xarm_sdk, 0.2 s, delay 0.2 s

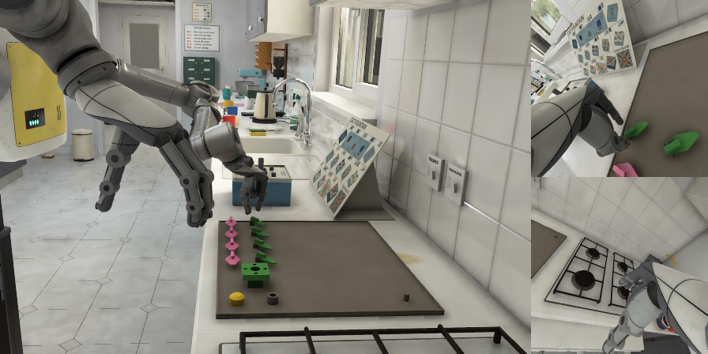R 547 -525 303, 0 0 -100, 98 -18 0, 104, tips 9 -10 133, 25 112 135, 6 113 135, -11 113 131. L 600 205 61, 0 0 -100, -58 -81 0, 13, tips 15 -29 134, 17 -68 135, 6 -47 80, -11 -43 72. Base. Camera 712 -1043 479, -6 97 -25, 100 7 3
right.set_servo_cartesian([546.7, -525.2, 302.7, 179.8, 0.0, 79.8])
right.set_gripper_position(850)
right.move_thumb(8.8, -10.0, 133.1)
right.move_index(24.9, 112.3, 134.9)
right.move_middle(6.5, 112.7, 135.3)
right.move_ring(-11.4, 113.1, 131.3)
left.set_servo_cartesian([600.0, 205.3, 60.8, -179.9, 0.1, -35.8])
left.set_gripper_position(103)
left.move_thumb(15.1, -29.1, 133.8)
left.move_index(16.9, -68.5, 135.4)
left.move_middle(6.4, -47.2, 79.9)
left.move_ring(-10.6, -43.5, 71.7)
base.move(0.0, 0.0, 0.0)

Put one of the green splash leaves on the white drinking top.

right.set_servo_cartesian([547.1, -526.3, 302.1, 179.8, 0.0, 79.8])
right.move_thumb(8.8, -9.9, 133.1)
right.move_index(24.9, 112.2, 134.9)
right.move_middle(6.5, 112.7, 135.4)
left.set_servo_cartesian([601.3, 203.4, 55.7, -179.9, 0.1, -35.9])
left.set_gripper_position(58)
left.move_thumb(15.4, -34.0, 134.1)
left.move_index(16.6, -65.1, 134.9)
left.move_middle(6.3, -47.2, 80.1)
left.move_ring(-10.9, -43.5, 70.7)
base.move(-0.2, 0.1, 0.0)
